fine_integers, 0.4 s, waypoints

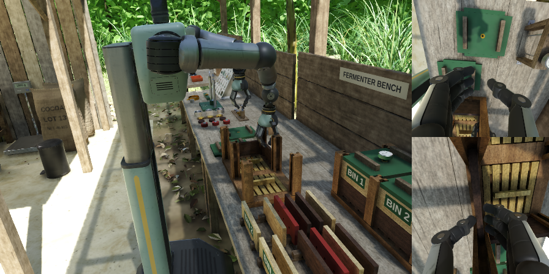R 472 115 112, -8 -2 -100, -99 -10 8, 14, tips 0 -17 144, 23 14 146, 0 14 146, -23 15 146. L 405 433 218, 0 1 -100, 99 10 0, 24, tips 0 22 145, 23 -20 147, 0 -20 147, -23 -20 147. Base. Camera 152 -1165 690, 2 93 -38, 99 -6 -8
47204,11470,11185,22740,-20648,-660,1399,0,-1728,14398,2303,1428,14641,0,1441,14646,-2303,1469,14613,40489,43341,21808,-21009,-23312,-104,2396,0,2182,14489,2303,-1984,14673,0,-1985,14674,-2303,-1986,14676,0,0,0

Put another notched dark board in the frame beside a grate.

47156,9957,22878,22737,-20643,-647,2048,0,-1897,14417,2303,1824,14641,0,1836,14649,-2303,1822,14613,40482,43315,21823,-21007,-23308,-119,2354,0,2172,14494,2303,-2059,14675,0,-2060,14676,-2303,-2062,14678,10,-12,-4
